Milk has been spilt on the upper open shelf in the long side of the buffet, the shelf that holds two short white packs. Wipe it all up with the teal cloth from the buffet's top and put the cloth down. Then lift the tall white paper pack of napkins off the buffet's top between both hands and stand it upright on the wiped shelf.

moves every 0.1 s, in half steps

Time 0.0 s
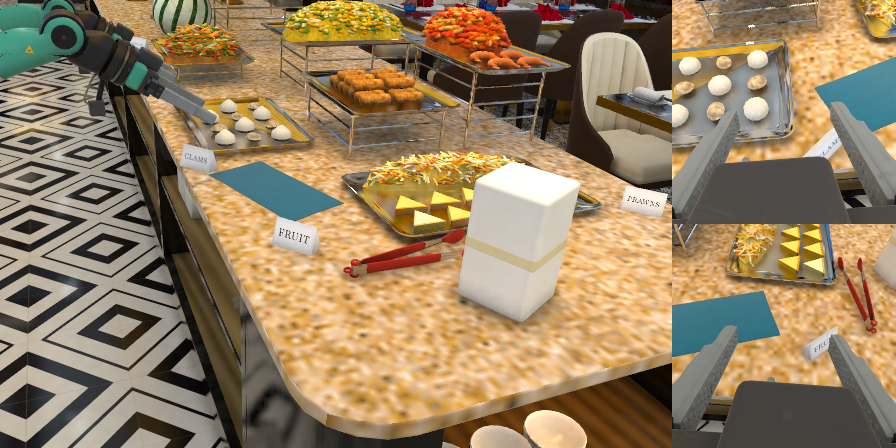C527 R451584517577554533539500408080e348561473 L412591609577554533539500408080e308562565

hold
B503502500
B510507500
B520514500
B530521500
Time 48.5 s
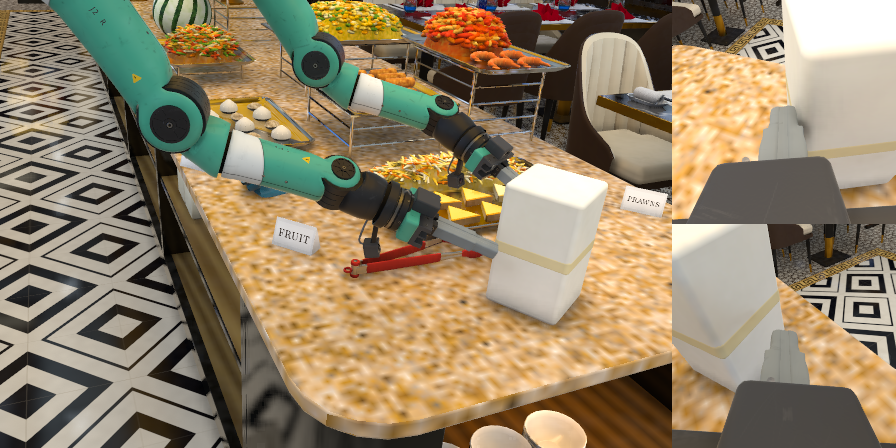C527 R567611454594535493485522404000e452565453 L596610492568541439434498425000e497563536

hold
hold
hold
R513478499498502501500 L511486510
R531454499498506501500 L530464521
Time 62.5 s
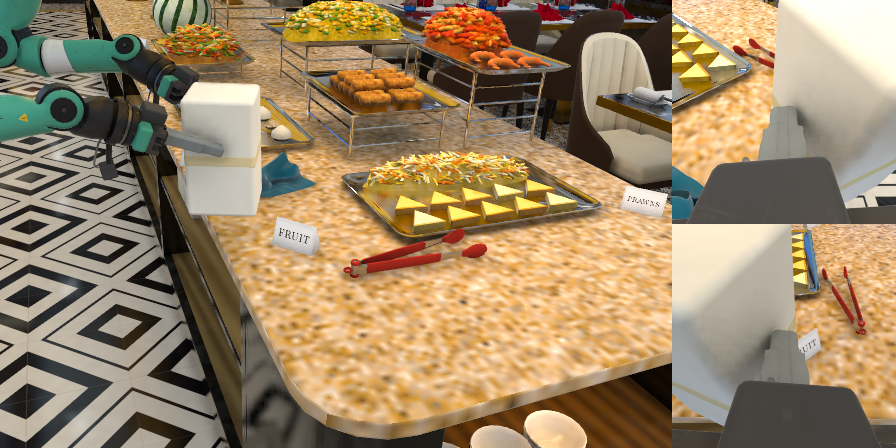C527 R459594500582537542539517409000e356569442 L459594533584537460464483408000e347567558

B493500511
B495500508
B497500505
hold
B499500502
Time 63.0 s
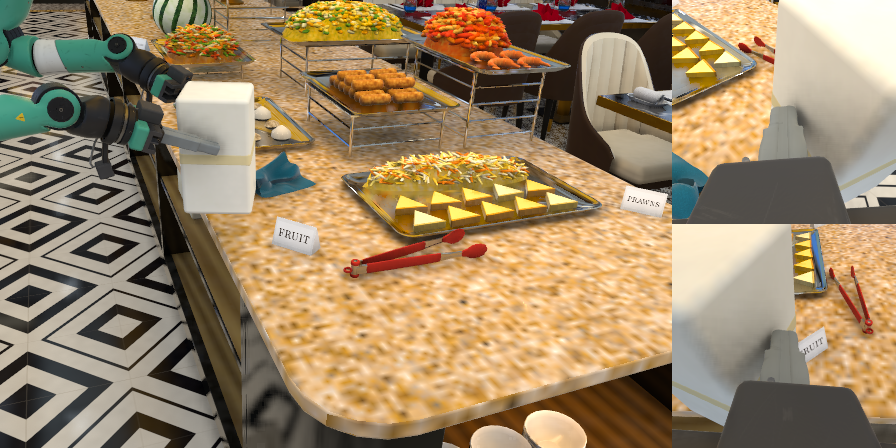C527 R457595501582537544541517410000e355569441 L456594535585537462466483408000e343567557

B499500503
B497500506
B495500509
B493500512
B492500513
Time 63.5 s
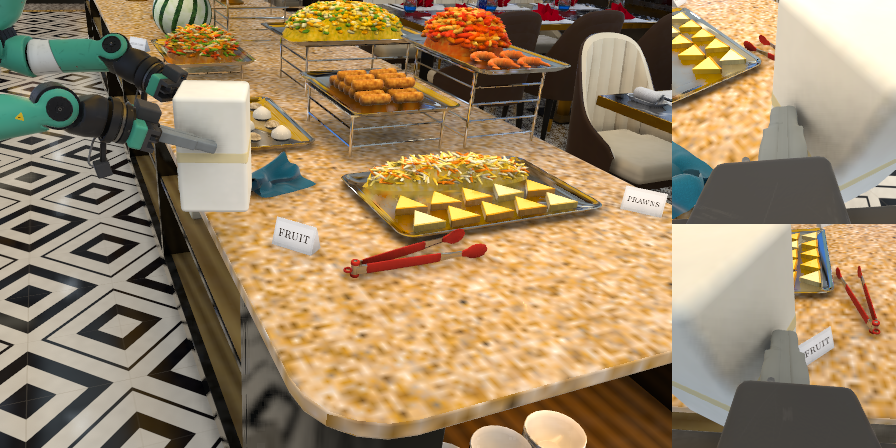C527 R456594503580537546543517411000e355569440 L454594537585537464468483407000e340567556

B491500515
B490499516
B490499518
B490499518
B490500518
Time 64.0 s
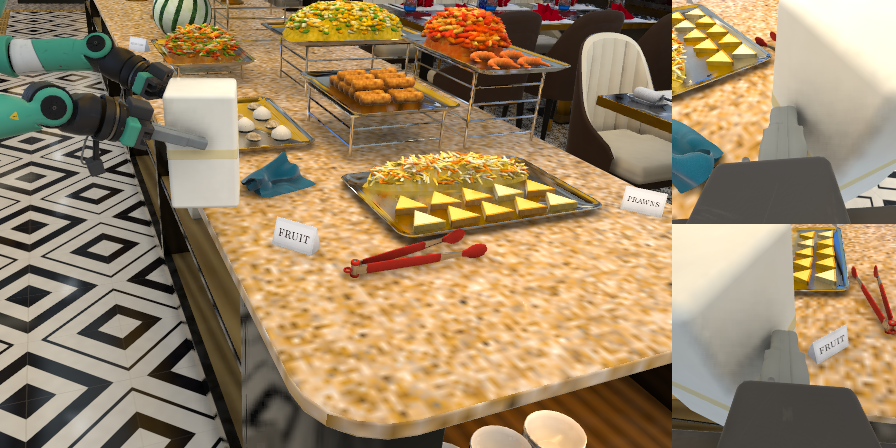C527 R451594507577537551549517414000e354569439 L447594541588537470474483405000e333567553

B490500517
B490500516
B491500515
B492500514
B494500512
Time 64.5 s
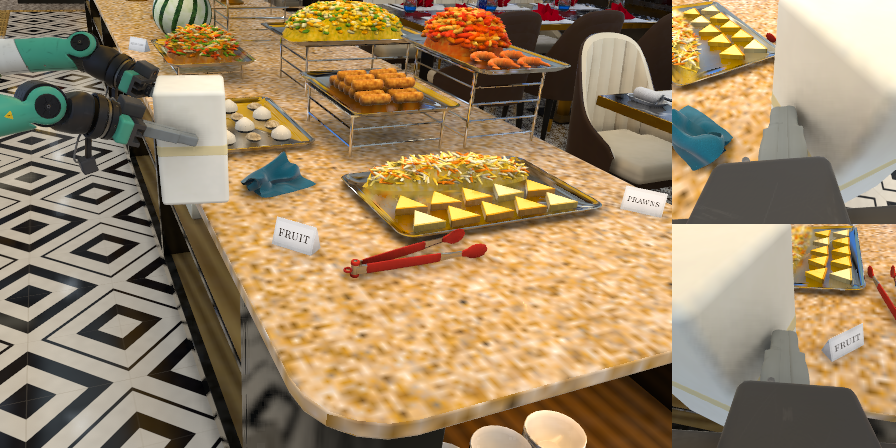C527 R446594511574537555553517417000e353569437 L440594544589537474479483404000e326567550

B495500509
B497500506
hold
B499499502
B498499503
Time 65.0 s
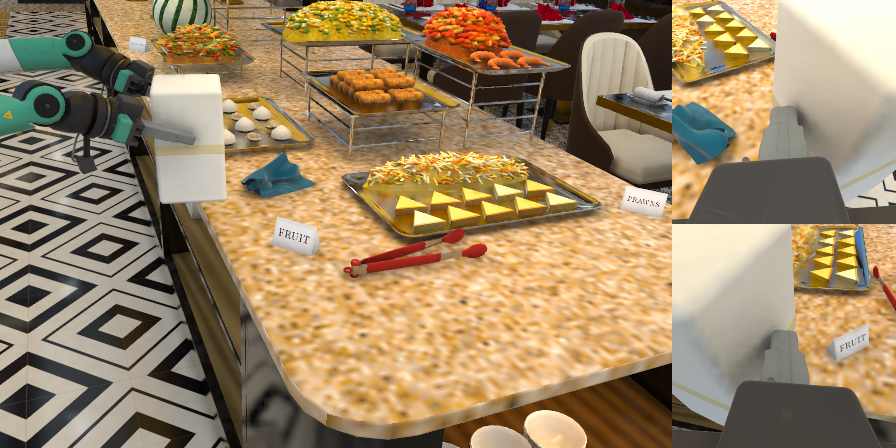C527 R445594512573537557555517418000e353569436 L438594545590537476481483403000e323567549

B497500505
B496500508
B494500510
B492500513
B491500515
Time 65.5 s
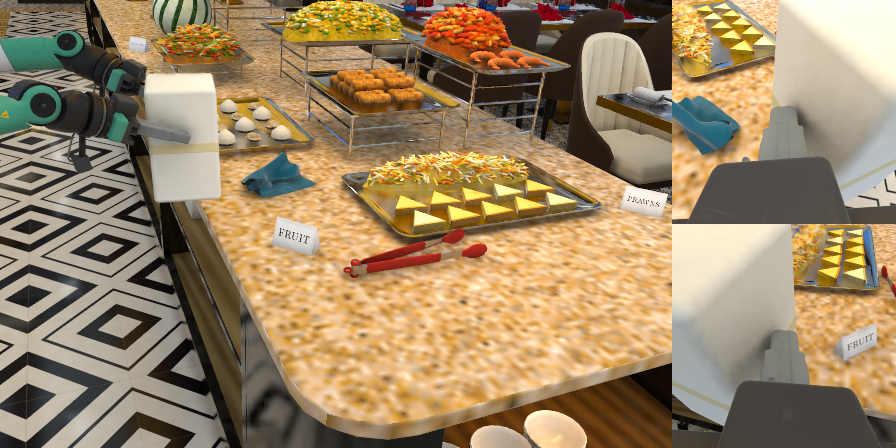C527 R442594514571537559558517420000e353569435 L434594547590538479484483403000e320567547

B491500516
B490499517
B490499518
B489500518
B490500517
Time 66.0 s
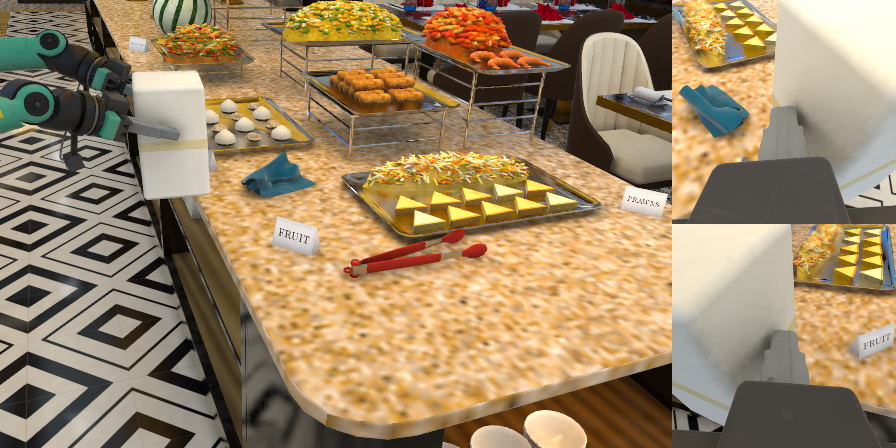C527 R437594516568537563562517423000e353569433 L428594549591537484489483402000e312567542

B490500517
B491499516
B492500514
B494500511
B495500509
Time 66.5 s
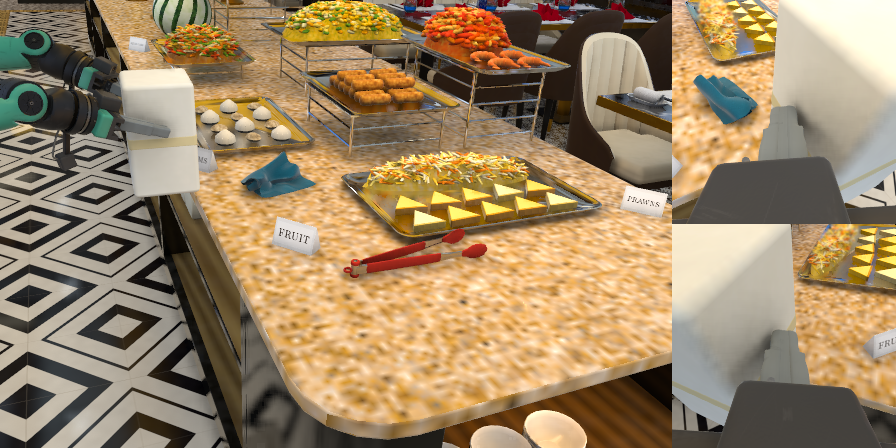C527 R432595519565537566566517427000e352569432 L421594551592537489495483402000e306567539

B496500507
hold
B499500502
B498500504
B495500508
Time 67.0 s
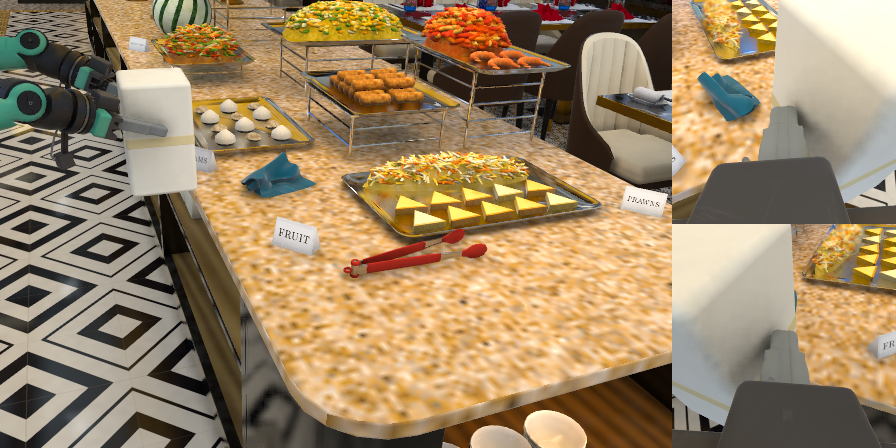C527 R430594520563537568567517428000e352569431 L419594552592537490497483401000e305567537

B493500512
B491499515
B491499516
B492500515
B493500512
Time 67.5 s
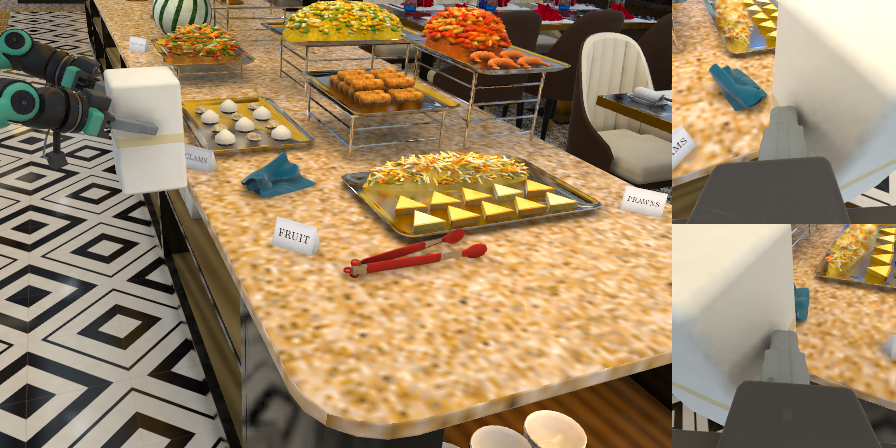C527 R425595522560537571571517431000e352569429 L412594553593537495502483401000e299567533

B495500508
hold
hold
hold
hold
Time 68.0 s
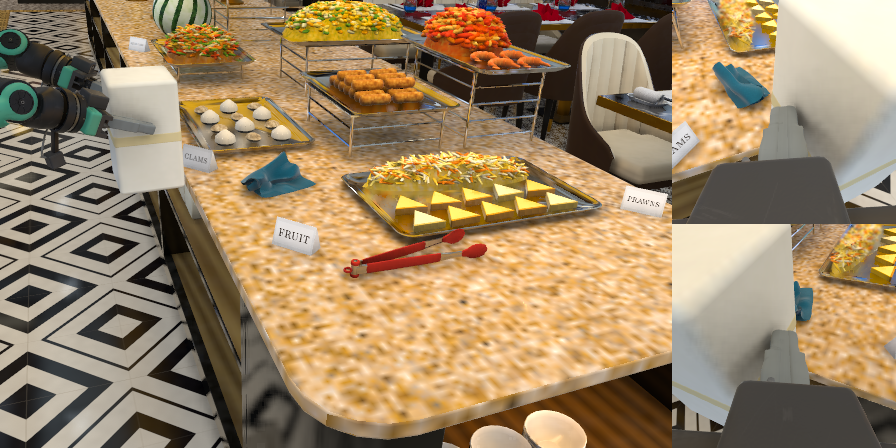C527 R424594522559537571571517432000e352569429 L411594553593537496502483401000e298567532

hold
R497498507 L504502495
R497504507e503508501 L503506493e503508501
R497510507e503516501 L503514493e503516501
R497520507e503526501 L503522493e501526502
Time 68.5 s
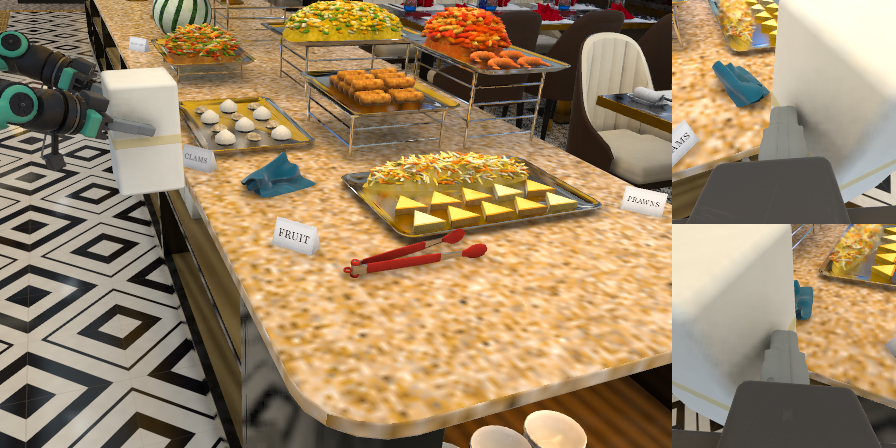C527 R424596522559537571571517432000e352570429 L411596553593537496502483401000e298568532

R497528507e503534501 L503532493e501534502
R497536507e504542502 L504540495e503542501
R498546508e504550502 L504548495e503550501
R498554508e504556502 L504556495e503554501
R500562507e504558502 L503564493e503558501
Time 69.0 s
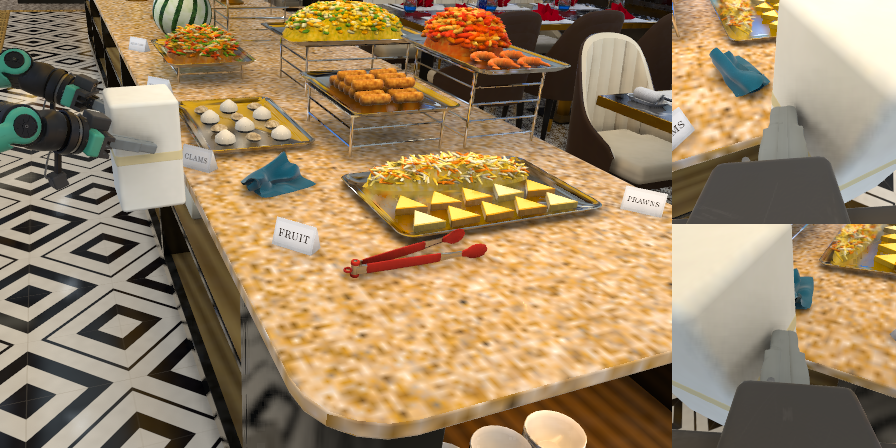C527 R424603522559537571571517432000e352577429 L411603553593537496502483401000e298576532

R499566506e504558502 L503570493e503558501
R499560506e503558501 L503564493e501558502
R497558507e503558501 L503562493e503558501
R497554507e503558501 L502558496499502498500e503558501
R497554507e503558501 L502558496e503558501
